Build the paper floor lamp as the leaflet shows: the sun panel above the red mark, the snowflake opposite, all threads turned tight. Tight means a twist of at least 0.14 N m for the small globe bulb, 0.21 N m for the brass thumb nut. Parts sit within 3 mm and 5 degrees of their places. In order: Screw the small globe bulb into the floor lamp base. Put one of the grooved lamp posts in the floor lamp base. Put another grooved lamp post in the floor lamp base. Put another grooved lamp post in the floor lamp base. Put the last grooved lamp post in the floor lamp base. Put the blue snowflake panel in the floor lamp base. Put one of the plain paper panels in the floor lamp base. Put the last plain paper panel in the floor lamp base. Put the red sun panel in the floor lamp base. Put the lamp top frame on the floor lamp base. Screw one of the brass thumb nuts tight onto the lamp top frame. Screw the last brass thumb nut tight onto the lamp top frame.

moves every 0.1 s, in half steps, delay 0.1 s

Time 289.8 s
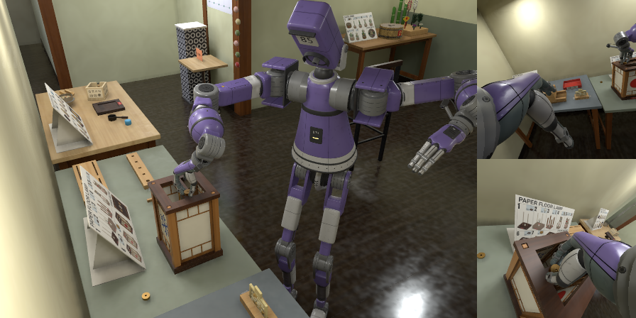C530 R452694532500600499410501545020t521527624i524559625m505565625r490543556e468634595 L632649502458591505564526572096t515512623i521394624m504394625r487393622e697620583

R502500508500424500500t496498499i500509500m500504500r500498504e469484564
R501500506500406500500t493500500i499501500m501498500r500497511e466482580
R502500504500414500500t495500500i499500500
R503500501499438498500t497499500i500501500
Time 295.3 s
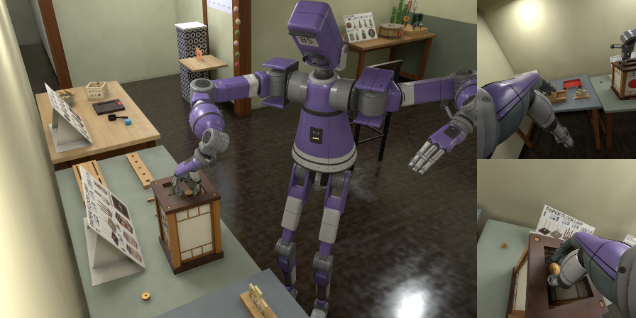C530 R453694531500600500400500491030t515524624i524570625m506569625r490540566e462631608 L632649502458591504564526572096t515512623i521394624m504394625r487393622e697620583

R500502500500468500500i500494500m500495500
Rm500495500
Ri500495500m500495500
Ri500495500m500495500
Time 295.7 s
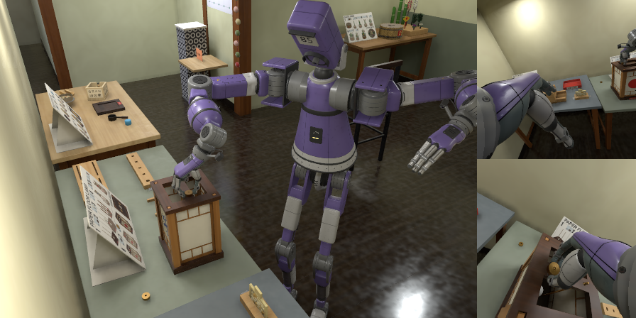C530 R453694531500600500404500471025t515524624i524565626m506563626r490540566e461631611 L632649502458591505564526572096t515512623i521394624m504394625r487393622e697620583

Ri500494500m500499500
Rt500505499i500498499m500497498
Rt501513498i499495498m500494497r500500497
Rt502519495i498492496m499491496
Rt502516496m499492497r500500497
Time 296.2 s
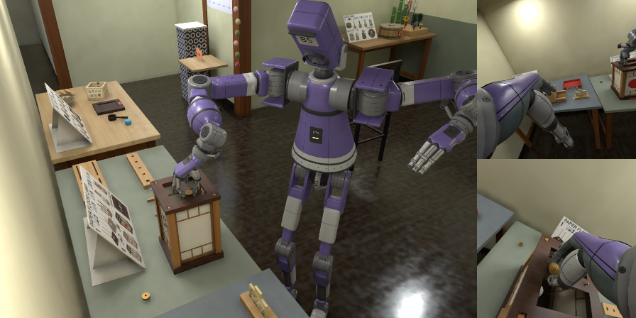C530 R453694531500600500404500471021t515525624i524562625m506560625r490540566e461631612 L632649502458591505564526572096t515512623i521394624m504394625r487393622e697620583

Rt501511497i499493497m499494497r500500497
R500498500500506500500t502512497m500493497r500500497
R502498499500518500500t502514497i499492498
R504498498500528500500t502512497i498493498r500501497
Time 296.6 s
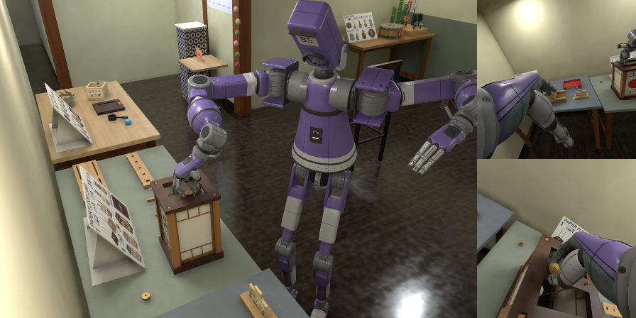C530 R453694531500600500404500473019t514526624i524562625m506560625r490540561e461631611 L632649502458591505564526572096t515512623i521394624m504394625r487393622e697620583

R504498498500534500500t503514497i498492498
R502498499500536500500t505516496i498491497m500490496r500501497e512496470
R502498499500534500500t506517495m499489495
R503500501500532500500r500501498
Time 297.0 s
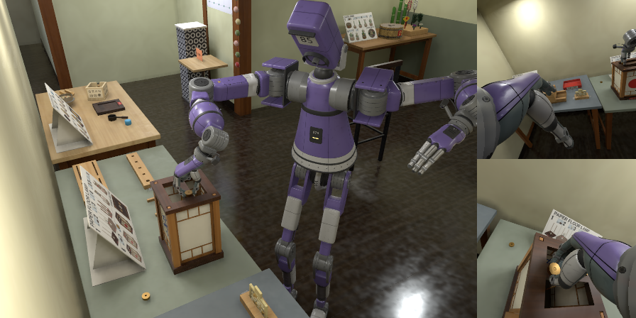C530 R453694531500600500400500499020t511527624i524561625m507561626r490541558e464632604 L632649502459591504564526572096t515512623i521394624m504394625r487393622e697620583

R503500501500532500500t508517495
R502500499500530500500
R500498500500528500500
R501498502500524500500
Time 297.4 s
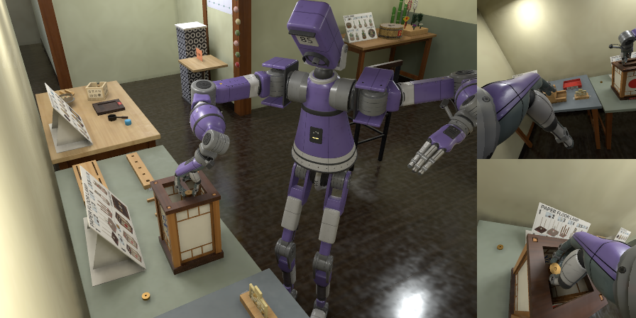C530 R454694531500600499402500521018t512528623i524561625m505561625r490542556e466633599 L632649502459591505564526572096t515512623i521394624m504394625r487393622e697620583

R501500502500522500500
R502500499500520500500
R501500497500518500500t508517496i498490497m500492497r500501499
R501500497500514500500
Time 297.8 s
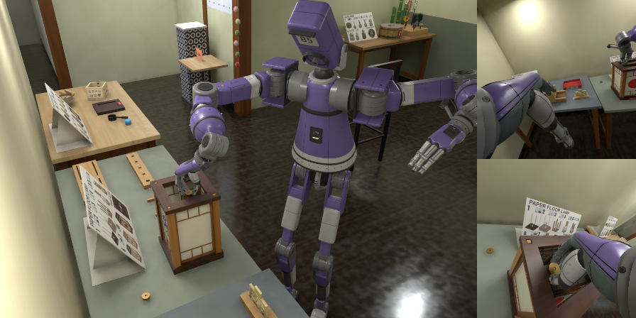C530 R454694531500600499406500535018t512528623i524562625m505559625r490542556e467634597 L632649502458591504564526572096t515512623i521394624m504394625r487393622e697620583

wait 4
Rt510516495m500491496
hold
hold
R501500497500494500500t505508498i499495498m500495498
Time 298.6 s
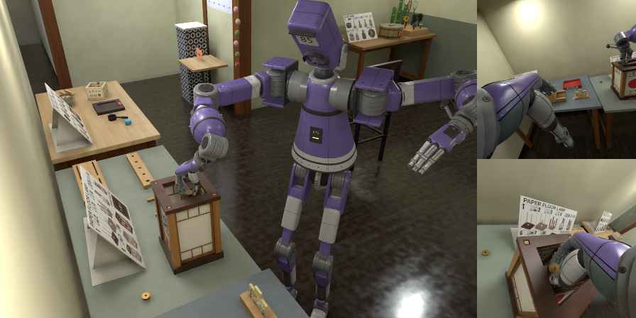C530 R454694531500600499408500540017t512528624i524561625m506559625r490543555e468634595 L632649502458591505564526572096t515512623i521394624m504394625r487393622e697620583

R501500497500488500500t499500500i500499500m499500500
R501500497500488500500t500499500i500501500m500501500e496490506
Rt500498500i500501500m500502500
Rt501498500i500502500m500502500
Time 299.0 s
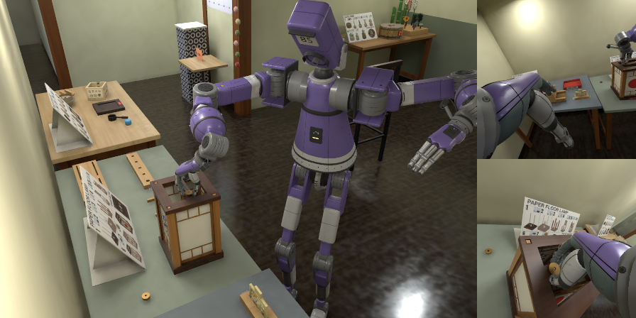C530 R454694531500600500406500534020t511526624i524563626m505561625r490543555e467633596 L632649502458591505564526572096t515512623i521394624m504394625r487393622e697620583

R499500498t501497500i500502500m500503500
Rt501492501i500510500m500512500r500498504
Rt502495501m501512500r500497506
Ri499507500m501509500r500498508
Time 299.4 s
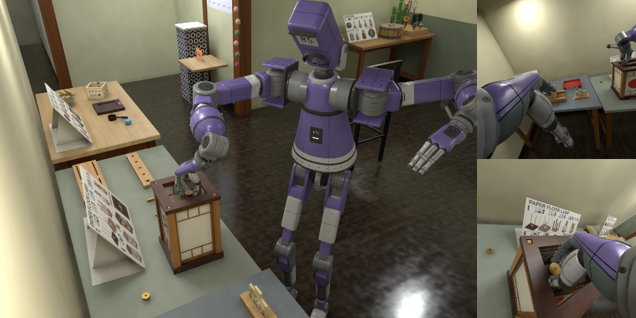C530 R454694531500600500406500534028t512523624i524567626m505565625r490543556e467633596 L632649502458591505564526572096t515512623i521394624m504394625r487393622e697620583

Rt502500500m501502500
Rr500500504
Rr500500503
hold
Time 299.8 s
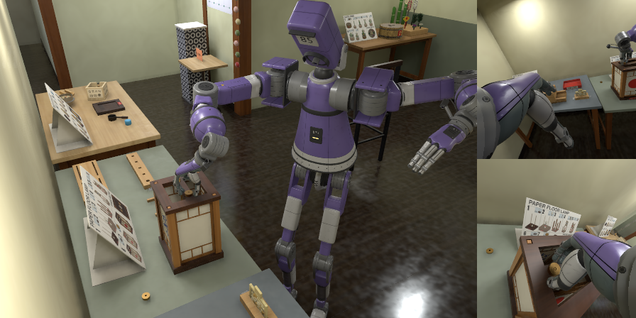C530 R454694531500600500406500534038t515520624i523573626m506573625r490540564e467633596 L632649502458591505564526572096t515512623i521394624m504394625r487393622e697620583

Lr500502500
Li501500500m501500500r500520501
Li502500500r501552487
Lm502500500r502563458
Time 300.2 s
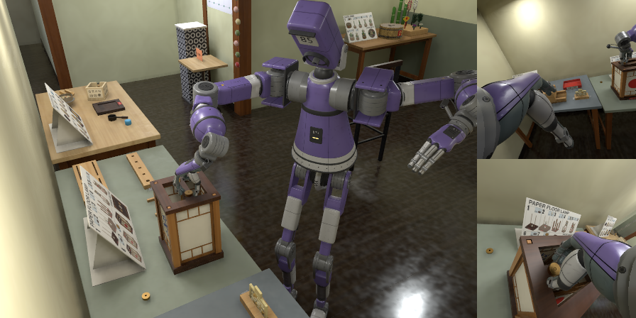C530 R454694531500600500406500534038t515520624i523573626m506573625r490540566e467633596 L632649502458591505564526572096t515512623i522394624m504394625r488405623e697620583

Li502500500r502544447
Lr502516459
Lr501502485
Lr500500494
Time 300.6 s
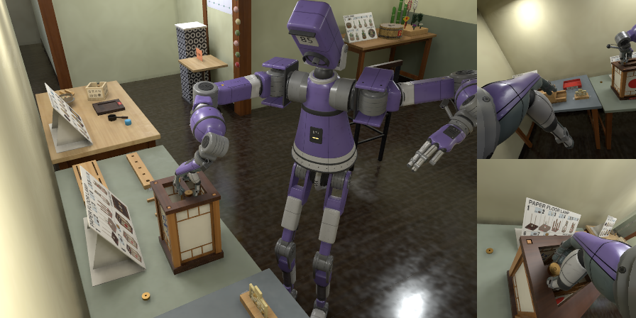C530 R454694531500600500406500534038t515520624i523573626m506573625r490540566e467633596 L632649502458591505564526572096t515512623i524395624m506394625r490460570e697620583

R501498502500498500500 L500504500500498500500t500498501i500501501m500502500r500500497
R501484515498490501500 L497522504503492501500t500495501i500504501
R502466530495478503500 L493546508506484504500t500498501
R503448546491466504500 L490570512507478505500t500494501i500501500m500502500
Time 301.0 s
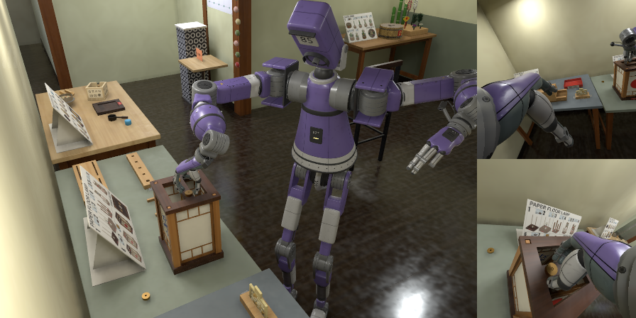C530 R454692533499600498404500529038t515520624i523573626m506573625r490540566e466632598 L631653502458591504561525575096t515509624i524399626m506395625r490460566e697619584

R503440556489458505500 L489590514507474505500t500485503i500502501m500507501r500500498
R504434563489452505500 L487604515508472507500t500496501i500499499m500505500r500500499
R503436561489452505500 L486608516508474507500t500498500m500505500
R502438562488452504500 L487610513509474504500m500504499r500500501
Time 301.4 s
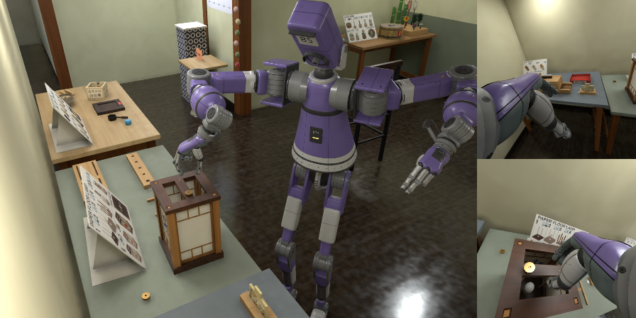C530 R455677547496599488400496492038t515520624i523573626m506573625r490540566e458627626 L628676505452588501542522588085t515502626i523402626m506401626r490460565e697618587

R503442564488452504500 L487610513509474504500t500500499i500502499m500505500
R503444568488452504500 L487612513507472505500t500498499
R503448568487454502500 L487610515507472505500t500497499i500504499m500505500e493506423
R502452571487452502500 L487612515509472504500t500496500i500504500
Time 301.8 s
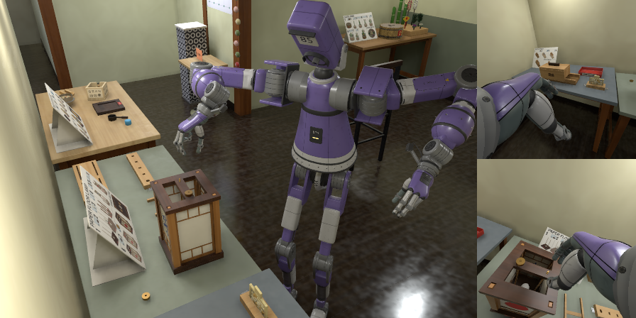C530 R455666559499598480408491462038t515520624i523573626m506573625r490540566e459628647 L625697508449586497525518595080t515501625i523404625m506406625r490460566e696616579

R503458572489452501500 L489610514509472504500t500495500i500505500m500505500
R502460575488452499500 L489612514509472504500t500497500i500503500m500501500
R501464578487452500500e563546600 L490610512507474505500t500488501i500506501m500505500r500500498
R501468578486454498500 L494606510507474505500t500498500i500502500m500502500r500500501
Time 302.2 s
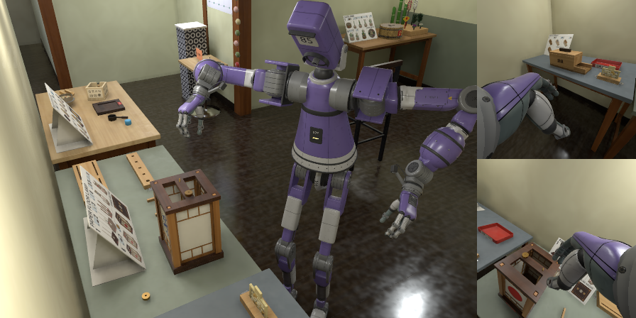C530 R456657574506596472427485434038t515520624i523573626m506573625r490540566e470634675 L622720511446584492504512599071t516496624i523409625m506410625r490460566e693625560

R501472582487452497500 L496604506507472505500t500496500i500505500m500505500r500500501
R500478585487452497500 L505596502507472505500t499499499m500505500r500500501
R498482581487454496500e543542532 L514586497508474507500t500497500i500505500
R499486570491460496500 L526576489508474507500t500496500i500505500m500505500
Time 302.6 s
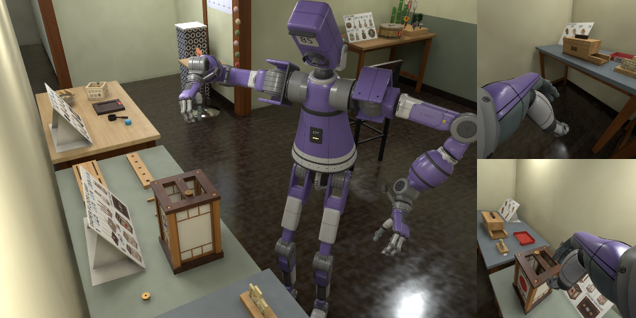C530 R457651592517593466454477414038t515520624i523573626m506573625r490540566e483644690 L622742512444581485484507599060t515490624i523414625m506416625r490460566e685642544

R500490554494470496500 L536566482507474505500t500496500i500505500m500505500
R500494531496482497500 L546548475505476506500t500496500i500505500m500505500
L548528476503480505500t500496500i500504500
L530512485t500491499i500505500m500504499r500500499
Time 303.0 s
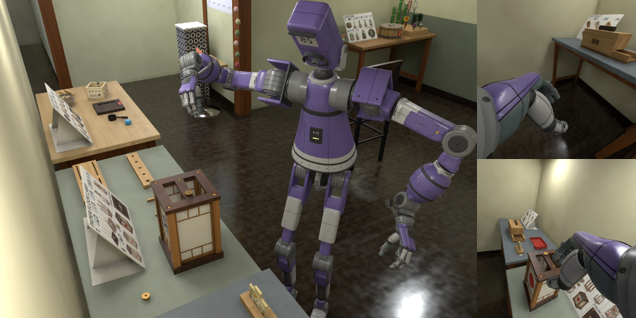C530 R458649601524591466470473408038t515520624i523573626m506573625r490540566e488649693 L631754507442579479466501594050t515486624i523420625m506421625r490460566e680651538

L509504496t501479496i500510498m500510497r500500497
Lt500498500i500502500m500502500r500500499
L500500500t500506501i500498500m500497501r500500501
hold
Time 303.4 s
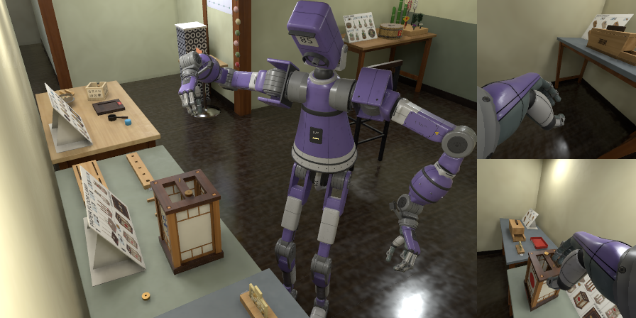C530 R458649601525591466470474408038t515520624i523573626m506573625r490540566e488649693 L633756506442579477464500593032t516474623i523427625m506427624r490460564e679652538

B500501498
B502502489
B504504473
B507505457
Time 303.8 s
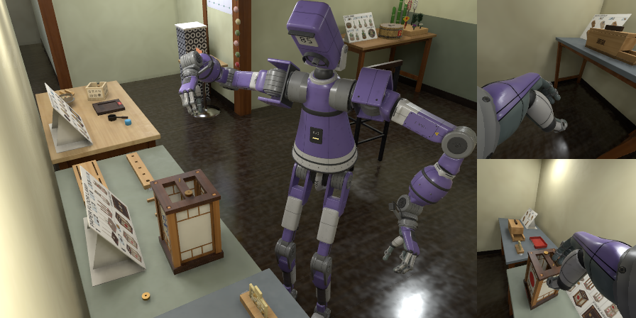C530 R458649605524591465467474409038t515520624i523573626m506573625r490540566e491649695 L630755503442579479467500594045t515483625i523423625m506423625r490460566e677652534

B509507444
B511508435
B511509432
B510509433
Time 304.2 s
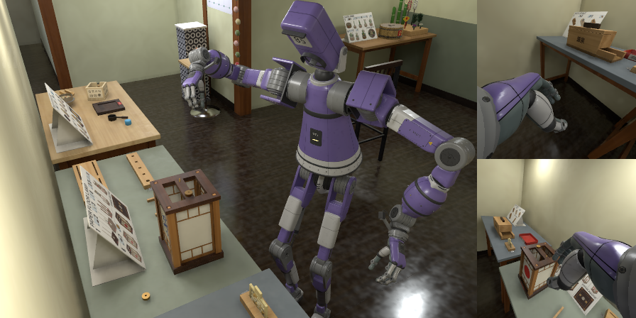C530 R458649620518591462453474416038t515520624i523573626m506573625r490540566e503649702 L612755492439579489483500598045t515483625i523423625m506423625r490460566e666652518

B509508438
B508506449
B506505463
B504503478
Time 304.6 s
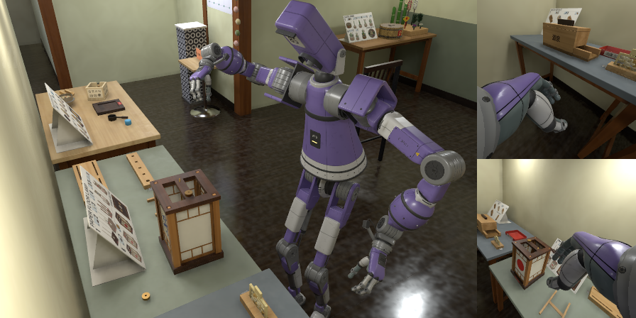C530 R462649637510591459438474426038t515520624i523573626m506573625r490540566e524649710 L590756483438579500501500600046t515483625i523423625m506423625r490460566e645652496

hold
B500500499
B500500498
B500500495
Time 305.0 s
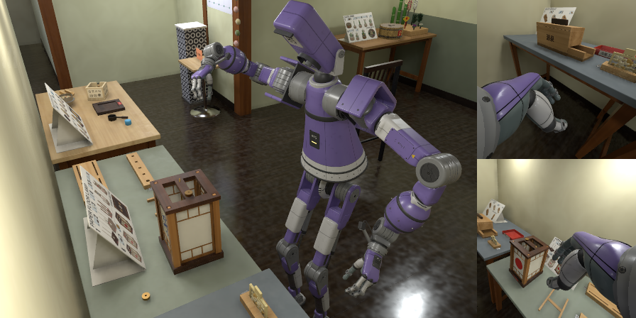C530 R463649638510591459437474427038t515520624i523573626m506573625r490540566e525649711 L588755483438579501503500600046t515483625i523423625m506423625r490460566e643652494

B501501493
B501501492
B502502491
B502502489
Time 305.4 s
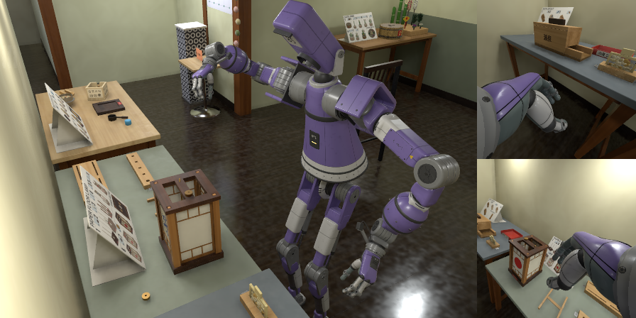C530 R463649640509591459436474428038t515520624i523573626m506573625r490540566e527649711 L585755482438579503504500600046t515483625i523423625m506423625r490460566e641652493

B502502487
B502501486
B502502486
B502502485
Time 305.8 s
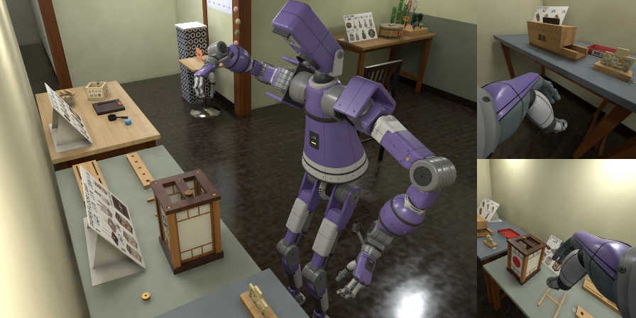C530 R464649643507591459433474431038t515520624i523573626m506573625r490540566e531649712 L580755481439579505508500600046t515483625i523423625m506423625r490460566e637652490

B503502484
B503502483
B503502483
B502503482
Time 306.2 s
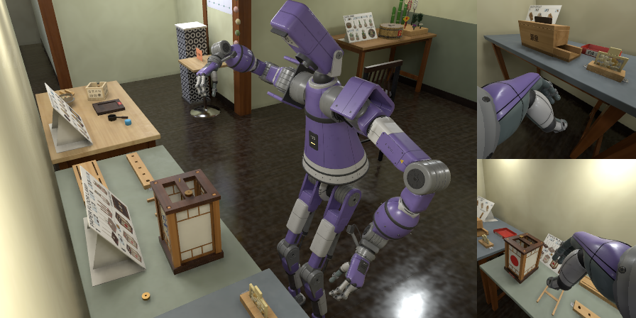C530 R466649648505591458429474435038t515520624i523573626m506573625r490540566e537649713 L573755479439579508514500599046t515483625i523423625m506423625r490460566e629652485

B502503482
B503502482
B503502483
R498502501 B503502483
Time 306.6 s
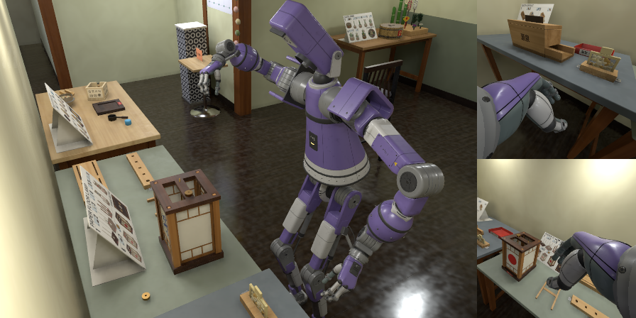C530 R469649653503591458426474438038t515520624i523573626m506573625r490540566e543649714 L567755478439579512519500598046t515483625i523423625m506423625r490460566e623652481

B502502483
B502502484
B502502485
B502502487
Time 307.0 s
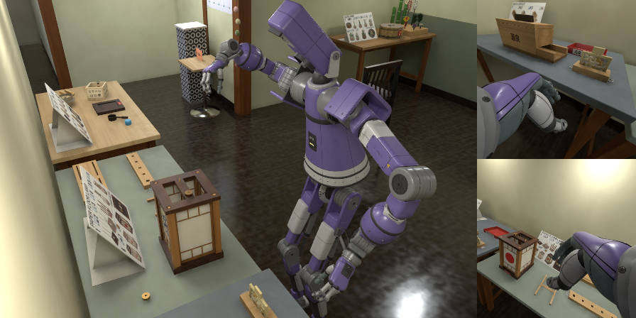C530 R471649657501591458423474442038t515520624i523573626m506573625r490540566e548649714 L560755478440579514524500597046t515483625i523423625m506423625r490460566e617652478

B502502488
B502502489
B502501490
B501501491
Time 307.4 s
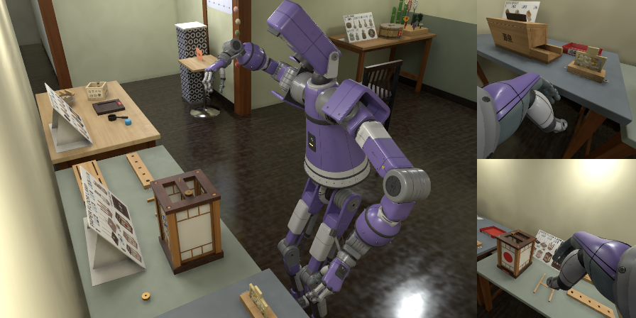C530 R473649659500591458421474444038t515520624i523573626m506573625r490540566e551649714 L556755478441579516527500596046t515483625i523423625m506423625r490460566e613652476

B501501493
B501501495
B501500496
hold
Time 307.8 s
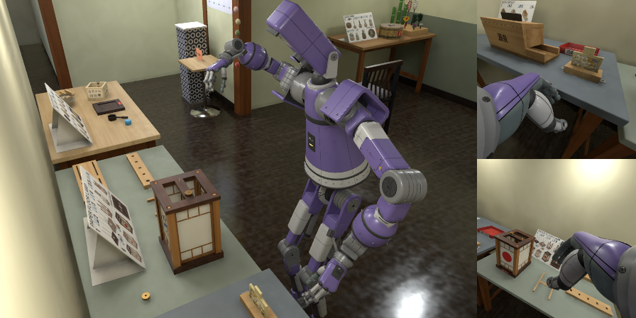C530 R474649661499591458420474446038t515520624i523573626m506573625r490540566e553649714 L554756478441579518529500596046t515483625i523423625m506423625r490460566e610652475

hold
B500501499
B500501497
B501501495
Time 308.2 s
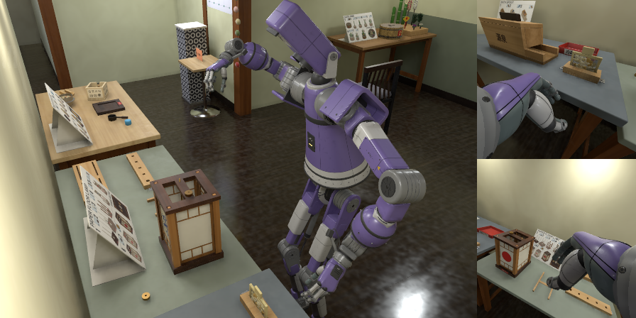C530 R474649661499591458420474446038t515520624i523573626m506573625r490540566e554649714 L553755478441579518529500596046t515483625i523423625m506423625r490460566e609652474

B501501494
B501501493
B501501492
B501501492
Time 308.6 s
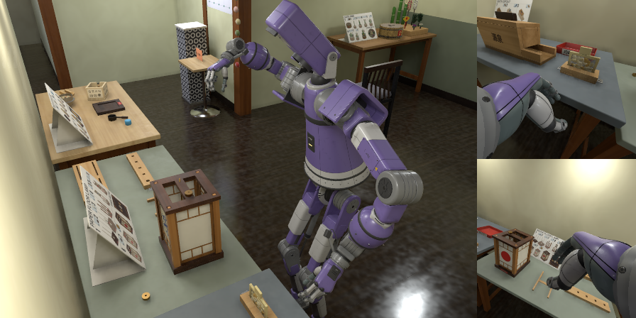C530 R475649663498591458419474448038t515520624i523573626m506573625r490540566e556649714 L550755478441579519531500595046t515483625i523423625m506423625r490460566e606652473

B501501492
B501501492
B501501493
B501501495
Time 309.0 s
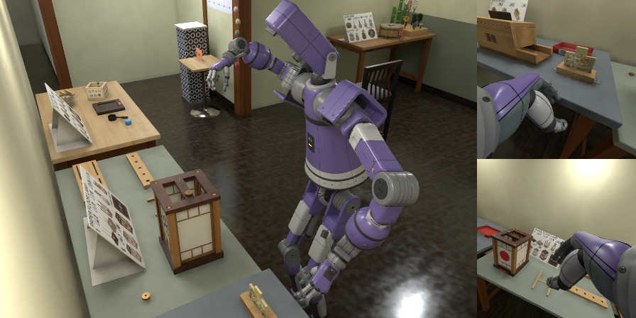C530 R476649664497591458417474450038t515520624i523573626m506573625r490540566e558649714 L548755478442579520533500594046t515483625i523423625m506423625r490460566e604652472

B501500496
B501500497
Li501498501
Lm501500500
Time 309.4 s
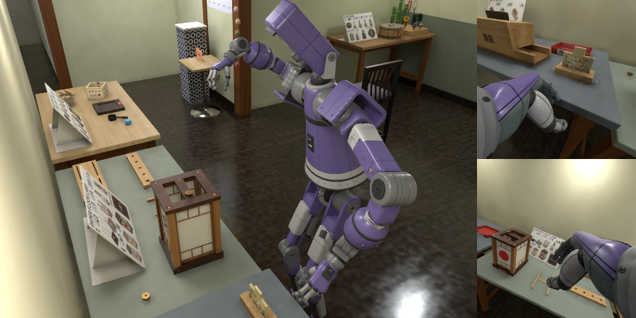C530 R477649665496591458417474451038t515520624i523573626m506573625r490540566e560649714 L546755478442579521534500594045t515484625i523425625m506423625r490460566e602652471

hold
Li501497500
L496500500502500499500i501496500
hold
L496500500500500500500i501496501
Li501495501
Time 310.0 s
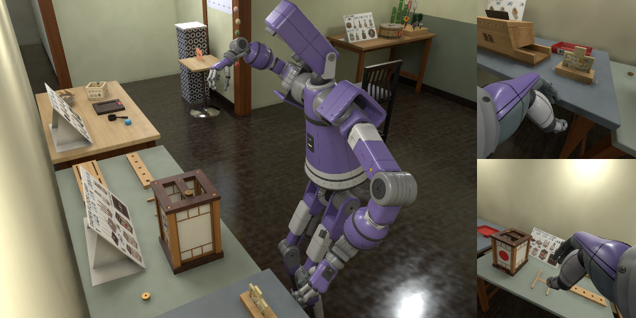C530 R477649665496591458417474451038t515520624i523573626m506573625r490540566e560649714 L546755478442579521534500594045t515484625i524425625m507423625r490460566e602651471

hold
L497502499
L500500500i501494500
hold
Li500494500
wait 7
L500500500
hold
hold
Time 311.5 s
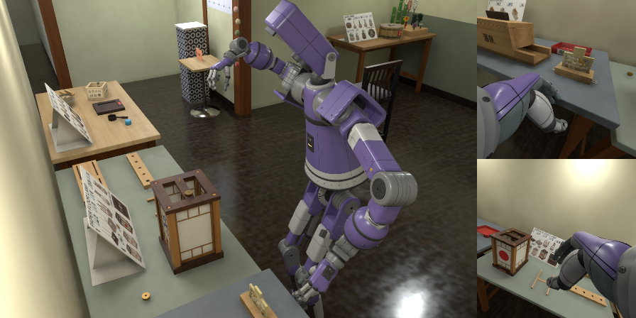C530 R477649665496591458417474451038t515520624i523573626m506573625r490540566e560649714 L547755478442579521534500594046t515484625i524422625m507423625r490460566e603651471

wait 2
L474502502500510500500i500497500
L445502503500520500500
L412502508500532500500
L385506511503542501500m500493503
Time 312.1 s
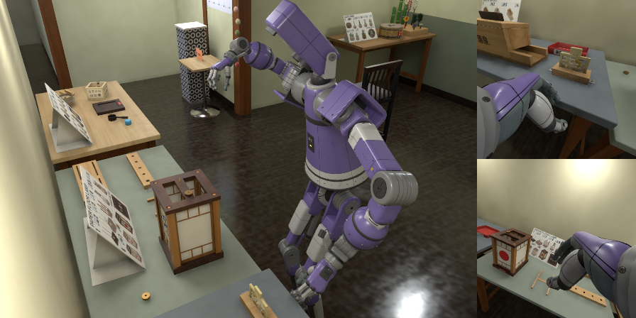C530 R478649665496591458417474451038t515520624i523573626m506573625r490540566e559649714 L544754478444579523539501592041t515484625i522426624m506429623r490460566e602651471

L374508511503546501500i500502500m501482507
L362506510504548503500m501470513
L384514513502548499500i500503500m501475508e429526502
L377512514501544502500t504480500m500489508r500500499e414532507
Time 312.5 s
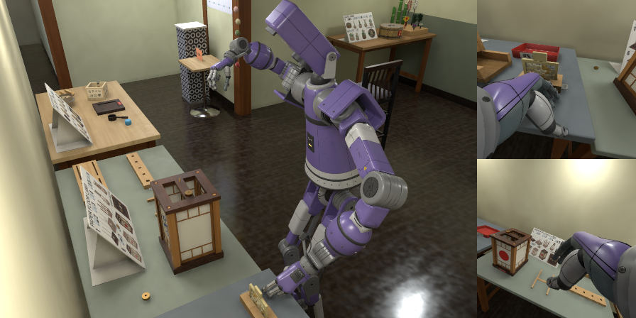C530 R477649666496591458417474451038t515520624i523573626m506573625r490540566e560649714 L522754481454579540566500575056t512500624i524421625m506437617r490460566e595653471

L496504496502500499500t505476500i500501500m500494506r500500498
Lt505475500i500502500m500497505r500500497
Lt504477500m499495504
Lt501488498i500504499m500492503r500499498
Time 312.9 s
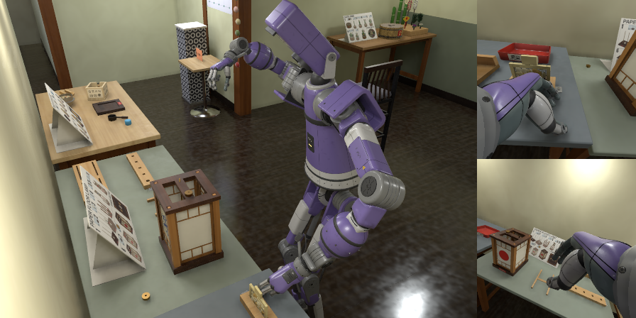C530 R477649665496591458417474451038t515520624i523573626m506573625r490540566e560649714 L519753481457579543570499571039t514485624i523425625m506436621r490460564e594652471

R500500500 Lt501490498i500504499m500492503r500499498
Lt501491498m500493503
L499506503i500503500m500494503
L499504503t500496500r500500499
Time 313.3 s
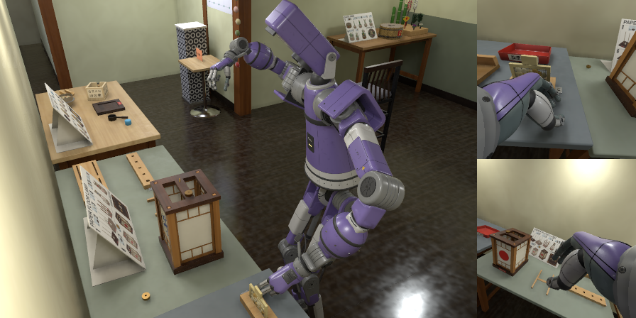C530 R477649665496591458417474451038t515520624i523573626m506573625r490540566e560649714 L519753481457579543570500571024t516471622i523429624m506436621r490459562e594653471

L501502502t500496500i499502500m500495503
L501500502t500496499r500500499
Lt499513502i500495501m500490504r500501505
Lt499517502i501492501m500485504
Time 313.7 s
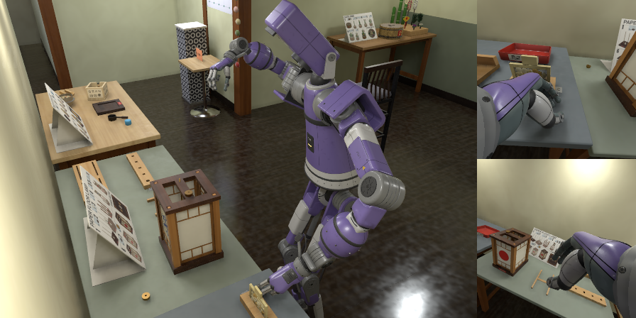C530 R477649665496591458417474451038t515520624i523573626m506573625r490540566e560649714 L519753481457579543570499571018t516466622i523431624m506435622r490459561e594652471

Lm500483504
Lm500483504
Lm499483503
L502500499t500499500i500501500m499486503
